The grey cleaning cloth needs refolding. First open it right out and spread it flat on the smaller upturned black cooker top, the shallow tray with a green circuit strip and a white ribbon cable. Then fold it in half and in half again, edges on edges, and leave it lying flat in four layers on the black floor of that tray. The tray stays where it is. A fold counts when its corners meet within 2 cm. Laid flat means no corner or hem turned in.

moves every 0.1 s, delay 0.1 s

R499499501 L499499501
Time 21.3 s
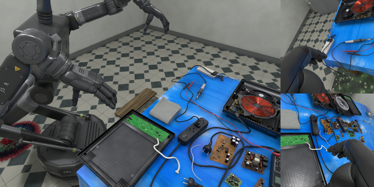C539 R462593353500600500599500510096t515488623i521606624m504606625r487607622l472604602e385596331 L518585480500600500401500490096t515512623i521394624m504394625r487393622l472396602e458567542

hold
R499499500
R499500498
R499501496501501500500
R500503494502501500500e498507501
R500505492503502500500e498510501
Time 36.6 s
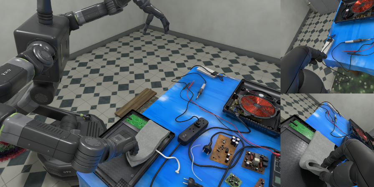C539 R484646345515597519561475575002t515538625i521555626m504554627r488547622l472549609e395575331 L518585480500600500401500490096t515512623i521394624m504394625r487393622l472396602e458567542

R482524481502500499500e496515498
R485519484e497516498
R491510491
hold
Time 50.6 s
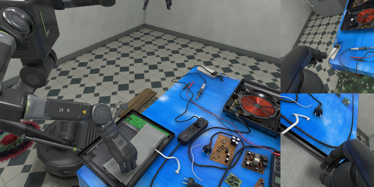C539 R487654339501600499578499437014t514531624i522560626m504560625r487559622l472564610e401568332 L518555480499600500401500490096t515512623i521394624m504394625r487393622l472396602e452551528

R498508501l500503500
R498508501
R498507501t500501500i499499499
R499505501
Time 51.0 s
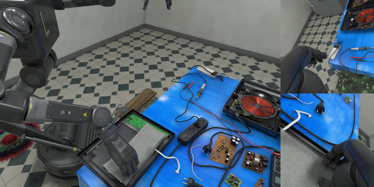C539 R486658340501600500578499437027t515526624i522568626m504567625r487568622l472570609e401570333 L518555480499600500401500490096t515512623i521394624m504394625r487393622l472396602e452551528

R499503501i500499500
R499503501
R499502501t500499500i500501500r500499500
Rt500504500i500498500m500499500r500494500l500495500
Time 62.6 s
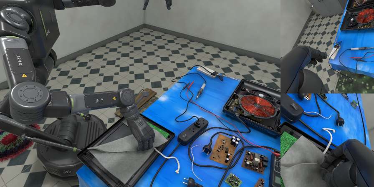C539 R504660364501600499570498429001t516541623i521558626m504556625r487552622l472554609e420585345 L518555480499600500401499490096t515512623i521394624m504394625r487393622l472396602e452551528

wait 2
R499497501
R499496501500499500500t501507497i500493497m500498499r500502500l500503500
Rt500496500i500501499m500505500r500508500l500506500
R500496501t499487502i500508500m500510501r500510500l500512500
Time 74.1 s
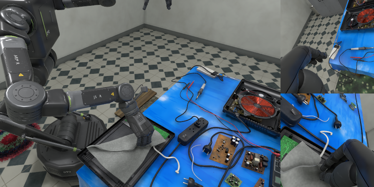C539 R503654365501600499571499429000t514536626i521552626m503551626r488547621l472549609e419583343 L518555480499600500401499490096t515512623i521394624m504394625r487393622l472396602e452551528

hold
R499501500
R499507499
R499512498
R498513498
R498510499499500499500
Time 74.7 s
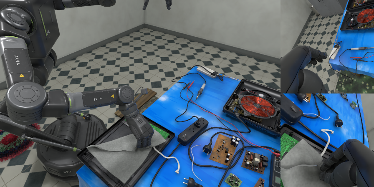C539 R503657364501600499571499429000t514536626i521552626m503551626r488547621l472549609e419584344 L518555480499600500401500490096t515512623i521394624m504394625r487393622l472396602e452551528

R498507500
R499504500
hold
hold
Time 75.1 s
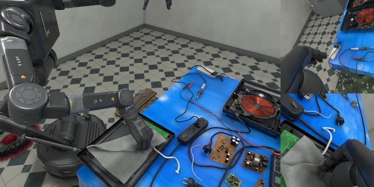C539 R503660364502600498571498429000t514536626i521552626m503551626r488547621l472549609e419586344 L518555480499600500401500490096t515512623i521394624m504394625r487393622l472396602e452551528

hold
Rt502521493i500488496m501495497r500502501l500501500
Rt501508497i500499499m500504499r499509501l499507501
Rt501494499i500512501m501510499r499520502l499518501
Rt500489499i499515500m500514499r500515500l500518500
Rt500487499i499517499m500514499r501508499l501513499
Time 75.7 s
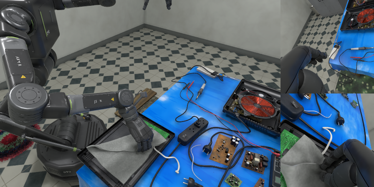C539 R503660363502600498571498429007t515535624i521558627m504557625r487560623l471561610e419586344 L518555480499600500401500490096t515512623i521394624m504394625r487393622l472396602e452551528

Rt500491500i500511498m500508501r501505499l501506499
Rt500495500i500507498m500503501
Ri500499500
R499497501
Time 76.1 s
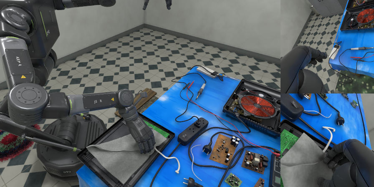C539 R503660363502600498571498429030t515525624i521572624m504567625r488567622l472570609e419586344 L518555480499600500401499490096t515512623i521394624m504394625r487393622l472396602e452551528

R499495501t500504500i500501501m500499500r500498500l501497500
R498491501500503500500t500510498i500500499m500498499r500497500
R495486500501506500500t501511498i500499499m500497499e502493498
R492483499501511501500t500507499r500498500
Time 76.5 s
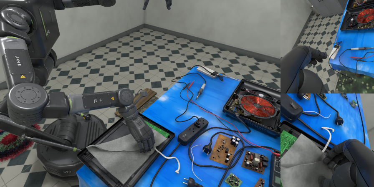C539 R502659364502600498569498428023t515531623i521570625m504566625r488566622l473568609e419586344 L518555480499600500401499490096t515512623i521394624m504394625r487393622l472396602e452551528

R488483499502516501500t500493502i500498501m500502501r500503500l500503500
R485486499502520502500t499491502m500503501
R483489499502522502500
R486493499501517502500
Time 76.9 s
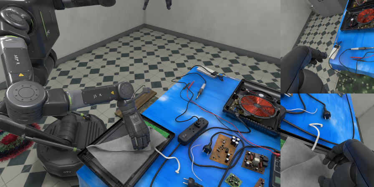C539 R498653363500600501553501415025t515527624i521568625m504567626r488568622l473570609e419584343 L518555480499600500401500490096t515512623i521394624m504394625r487393622l472396602e452551528

R491497500501510501500
hold
hold
hold
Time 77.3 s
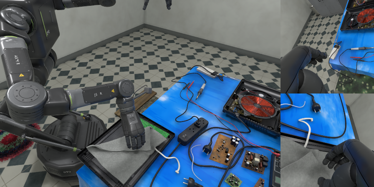C539 R495652362499600502541502409027t515526625i521568626m504568626r488568622l473570609e419584344 L518555480499600500401499490096t515512623i521394624m504394625r487393622l472396602e452551528

R499502499501507500500t500498500i500502500m500502500r500502500l500502500
R498505497502514500500m500503500r500503500l500503500
R497508496502518501500t500498500
R498509496501517501500
R498510498501514500500
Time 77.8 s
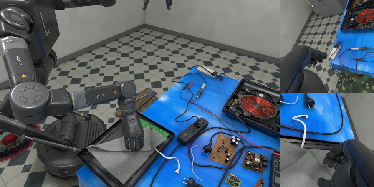C539 R495654361499600504528504404031t515524624i521570626m504570626r488571622l473573609e421586345 L518555480499600500401500490096t515512623i521394624m504394625r487393622l472396602e452551528

R498511499500510500500
R498509500500505500500
R499507501
R499505501
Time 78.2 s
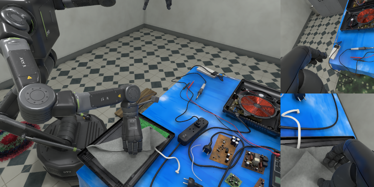C539 R494659361499600505514505401031t515524624i521570626m504570626r488571622l473573609e423589348 L518555480499600500401500490096t515512623i521394624m504394625r487393622l472396602e452551528

R499503501
R499501500
hold
hold
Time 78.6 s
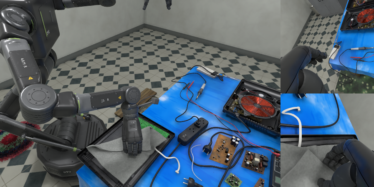C539 R494661361499600505514505401031t515524624i521570626m504570626r488571622l473573609e423590349 L518555480499600500401500490096t515512623i521394624m504394625r487393622l472396602e452551528

hold
R499499501t500506500i500494500m500494500r500494500l500496500
R499499502
R499499503t500506500i500494500m500494500r500494500l500495500
R499498503t500505500i500494500m500494500r500494500l500495500
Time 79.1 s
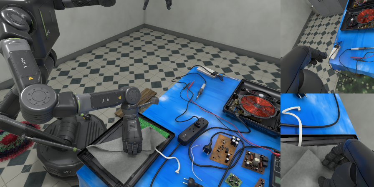C539 R494661361499600505514505401022t515528625i521565626m504565626r488566622l473569609e423590349 L518555480499600500401500490096t515512623i521394624m504394625r487393622l472396602e452551528

R499498503t500505500i500494500m500494500r500494500l500495500
R499498503t500505500i500494500m500494500r500494500l500495500
Rt500505500i500493500m500494500r500494500l500494500
R499498503t500505500i500494500m500494500r500494500l500494500
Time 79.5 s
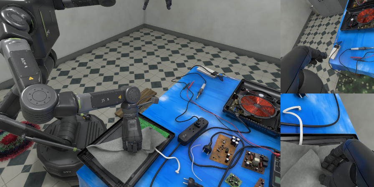C539 R494661362499600505514505401010t515533625i521558626m504559626r488559622l472563609e423590349 L518555480499600500401499490096t515512623i521394624m504394625r487393622l472396602e452551528

Rt500506499i500493499m500494499r500494500l500494500
Rt500507499i500492499m500493499r500494499l500494500
R499498502t500507499i500493498m500493498r500494499l500494500
Rt500502499i500493498m500493499r500494500l500494500
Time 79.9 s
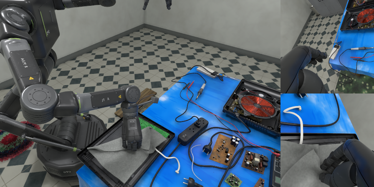C539 R494660362499600505514505401003t515535625i521553626m504554627r488552622l472556610e423590349 L518555480499600500401500490096t515512623i521394624m504394625r487393622l472396602e452551528

R499497502t500507498i499495498m501496498l500494500
R499496501t501515495i499491497m501495497
R499494501t502522493i499489496m501494496
R499491500t502522492i499488495
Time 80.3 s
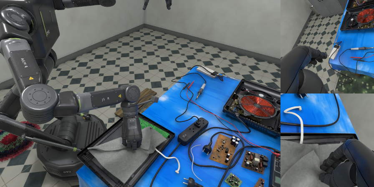C539 R494660363499600505514505401002t515535625i521552626m504552626r488547622l472549610e423590349 L518555480499600500401499490096t515512623i521394624m504394625r487393622l472396602e452551528

R499485500e501492497
R499481500e501490496
R499485501
hold
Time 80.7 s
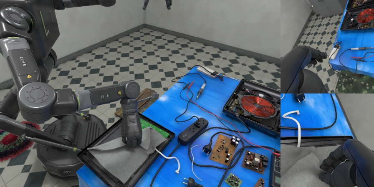C539 R494655363499600505514505401001t516536625i522553626m504553626r488547622l472549610e423588348 L518555480499600500401500490096t515512623i521394624m504394625r487393622l472396602e452551528

hold
hold
R497493506497494499500
R494487512495487499500
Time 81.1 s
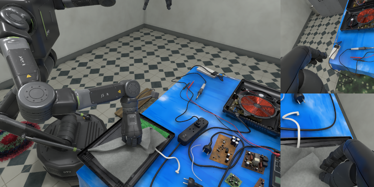C539 R494654363499600505515505401001t516536625i522553626m504553626r488547622l472549610e423587348 L518555480499600500401499490096t515512623i521394624m504394625r487393622l472396602e452551528

R492483516493482498500
R491484518493482498500
R489486523495482498500
R487487526496481499500
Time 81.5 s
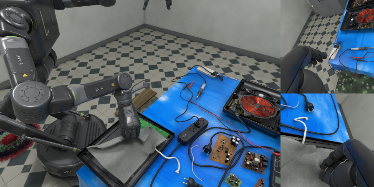C539 R492649368502600497536496407001t516536625i522553626m504553626r488547622l472549610e421585346 L518555480499600500401500490096t515512623i521394624m504394625r487393622l472396602e452551528

R485491528497481499500
R485496529497481498500
R485502529498481498500
R486507528498481498500
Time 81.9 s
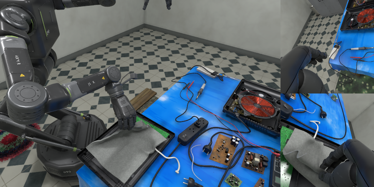C539 R487646378505600493557491419001t517537625i522553626m504553626r488547622l472549610e419584344 L518555480499600500401499490096t515512623i521394624m504394625r487393622l472396602e452551528

R486512526498481498500
R487514526498482498500e498504500
R488515523498484498500
R490515520498486498500
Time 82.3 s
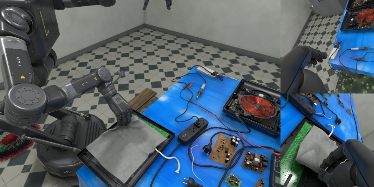C539 R482651388509599492575488435001t518537625i522553626m504552626r488547622l472549610e417586344 L518555480499600500401500490096t515512623i521394624m504394625r487393622l472396602e452551528

R493510512499491499500
hold
R499499501
hold
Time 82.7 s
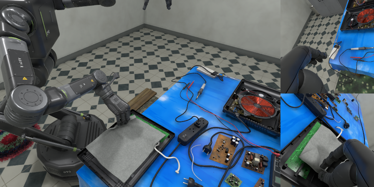C539 R480655392511599492581486443001t518537625i522554626m504552626r488547622l472549610e417588344 L518555480499600500401500490096t515512623i521394624m504394625r487393622l472396602e452551528

hold
hold
hold
R500499500
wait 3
R498498502t499520493i498487495
R498499502t498513495i498493497m500498498r499505500l499505500
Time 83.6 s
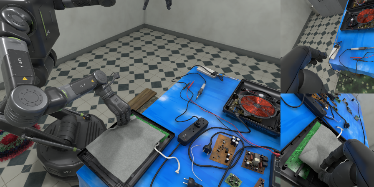C539 R480655392511599492581486443001t518537625i522554626m504552626r488547622l472549610e417588344 L518555480499600500401499490096t515512623i521394624m504394625r487393622l472396602e452551528

R497499503t498501498i499505499m500507499r500510500l499514501
R496499503t497492499i499512500m500511499r499518500l500520501
R495498504t497490500i500512499m500512499r500515501l501513500
R494498505t498490501m500509500r500510500l501507499
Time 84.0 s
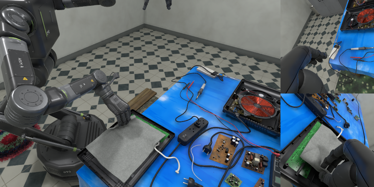C539 R480655393511599492581486443007t516536624i521559626m504558625r487556622l471561611e417588344 L518555480499600500401499490096t515512623i521394624m504394625r487393622l472396602e452551528

R495497505t499496500i500503499m500504500l501502499
R495495505t500499500i500499500
R499487504501499500500i500499500
R501478504501498501500
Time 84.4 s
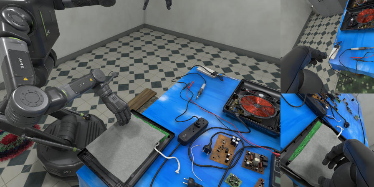C539 R478654394511599492581486443024t515528624i521566625m504567625r487566622l472568610e417588344 L518555480499600500401500490096t515512623i521394624m504394625r487393622l472396602e452551528

R504471502501497502500
R505470502501497502500
R504479501
hold
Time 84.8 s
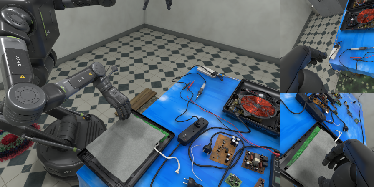C539 R479645395509599494583489445024t515527624i521566625m504566625r487566622l472568609e417585343 L518555480499600500401500490096t515512623i521394624m504394625r487393622l472396602e452551528

hold
hold
R505499498500492501500
R511500495500485501500
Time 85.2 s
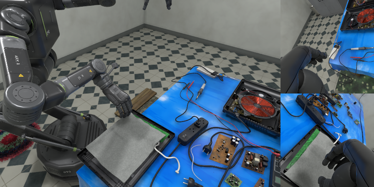C539 R480643395509599494583489446024t515527624i521566625m504566625r487566622l472568609e417584343 L518555480499600500401499490096t515512623i521394624m504394625r487393622l472396602e452551528

R515500492500480501500
R516500492501479501500
R516499493501478501500
R516499493501478501500
